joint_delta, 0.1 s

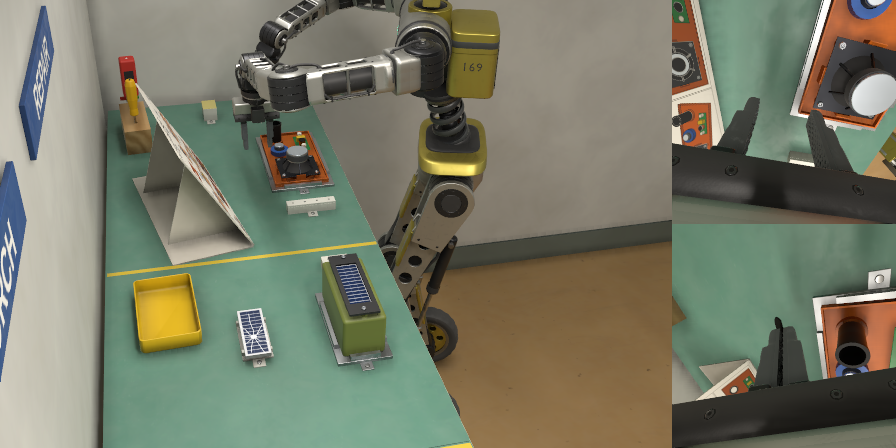R joints 80 41 -95 99 -112 66 -47, 513 -150 112, 32 11 -94, -89 -31 -33, 2. L joints 86 27 -99 93 87 -79 -4, 450 84 118, -1 -1 -100, -95 -31 1, 49. Torso joints 449. Base. Camera 63 1925 1090, 8 -83 -54, -99 -11 1

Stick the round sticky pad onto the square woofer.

R509458489568478546607498 L512576491491517505413502 T502 B500500500
